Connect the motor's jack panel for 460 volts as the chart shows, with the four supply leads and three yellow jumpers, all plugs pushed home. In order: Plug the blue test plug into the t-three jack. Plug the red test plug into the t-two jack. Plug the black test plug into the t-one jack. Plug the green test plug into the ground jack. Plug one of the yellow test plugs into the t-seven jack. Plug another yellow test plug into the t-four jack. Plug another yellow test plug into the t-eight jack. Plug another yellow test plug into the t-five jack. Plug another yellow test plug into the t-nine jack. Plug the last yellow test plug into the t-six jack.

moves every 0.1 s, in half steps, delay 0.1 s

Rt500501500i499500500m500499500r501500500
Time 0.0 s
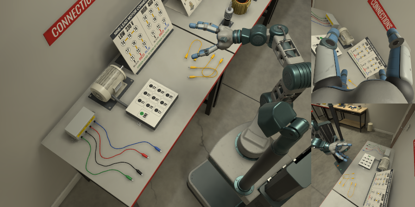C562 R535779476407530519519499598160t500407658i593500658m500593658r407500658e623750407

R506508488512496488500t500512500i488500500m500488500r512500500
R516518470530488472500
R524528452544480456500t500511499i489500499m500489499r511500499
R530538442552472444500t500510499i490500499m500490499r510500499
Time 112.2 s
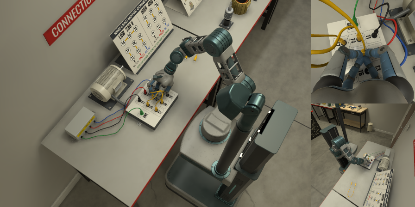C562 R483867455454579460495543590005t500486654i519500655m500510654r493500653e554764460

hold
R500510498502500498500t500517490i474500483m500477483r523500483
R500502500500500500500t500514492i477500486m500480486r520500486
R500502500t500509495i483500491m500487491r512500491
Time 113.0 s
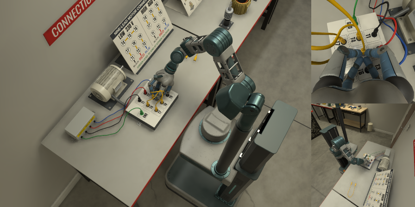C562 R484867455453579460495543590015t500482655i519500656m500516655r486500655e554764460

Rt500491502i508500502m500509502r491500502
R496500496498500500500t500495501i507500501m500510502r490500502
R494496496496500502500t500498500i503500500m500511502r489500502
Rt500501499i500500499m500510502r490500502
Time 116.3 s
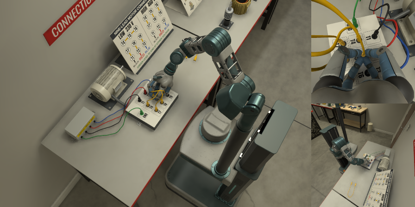C562 R483868454452577458494545589007t500483656i518500657m500509653r491500653e553765461

Rt500499500i501500500m500501500r499500500
Rt500497500i503500500m500503500r497500500
R496502496t500496499i504500499m500504499r496500499
hold
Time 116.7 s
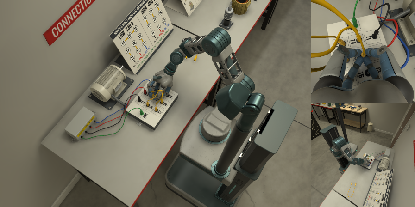C562 R483868454453578458494544589012t500481657i521500658m500512654r489500654e553765461

Rt500499500m500502500
R500500500i501500500
R502498502t500497501i504500500m500508502r493500502
R504490504t500495501m500512504r490500504
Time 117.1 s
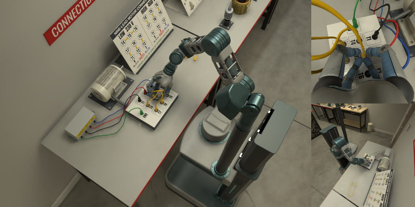C562 R482868454453578458494545589017t500479656i523500657m500514653r486500653e552765461

R508482506m500514504r490500504
R518470516t500497501i502500501r492500503
R530460528m500504501
R544462540r497500501
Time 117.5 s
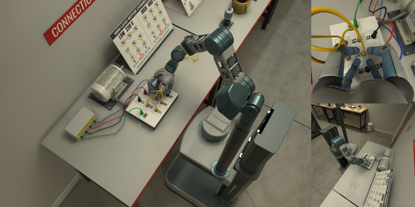C562 R485863456453578458494544589035t500473657i527500657m500528657r475500657e555763460

R552468548
R552476548
R546486542r499500500
R528494524
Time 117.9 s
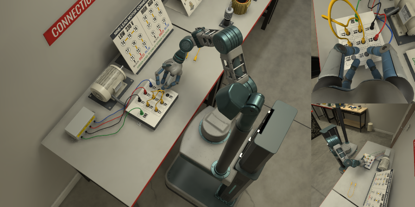C562 R496856466452578458494544589036t500473658i528500658m500528657r473500657e564761460

hold
hold
hold
R508502522494506478500
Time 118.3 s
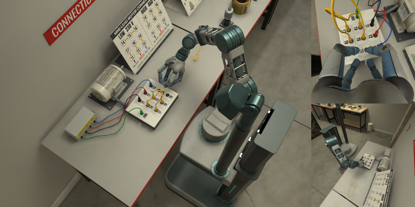C562 R498856468453578458494545589036t500473658i528500658m500528657r473500657e566761461

R518506546486516456500e474516530
R526510570482532436500
R536514584480548424500
R542516590482564422500
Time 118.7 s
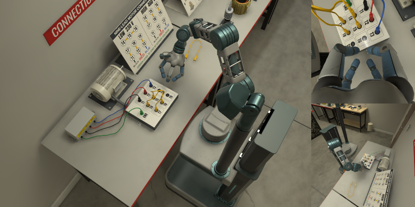C562 R504858479474586456526551582036t500473658i528500658m500528657r473500657e562763467

R546518592488574426500
R552516592494582432500
R554518592500586438500
R552518588502590444500e498518532
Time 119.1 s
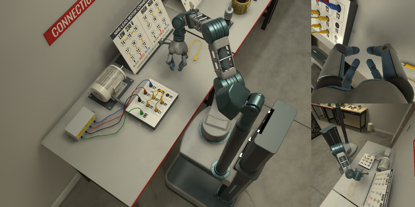C562 R515861498494589455585528545036t500473658i528500658m500528657r473500657e553768478

R550514582506594448500e500516528
R544512576506596452500e500510522
R534512566508596456500e498508518
R526510558508596462500e494498510
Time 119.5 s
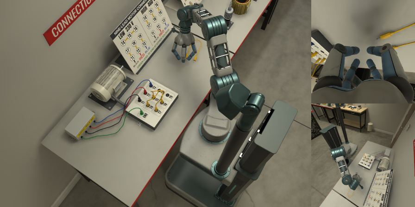C562 R525865515498591459598493479036t500473658i528500658m500528657r473500657e553771485

R522506548508592468500e480488504
R512504532506576474500e474486498
R502504520504556482500e476490496
R502502508502530490500e484494496
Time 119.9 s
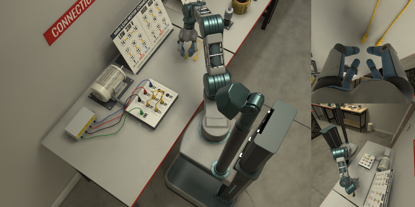C562 R529866524494593465565477428036t500473658i528500658m500528657r473500657e550770487

R500500504502510496500
hold
hold
R500524498500498500500e490506506
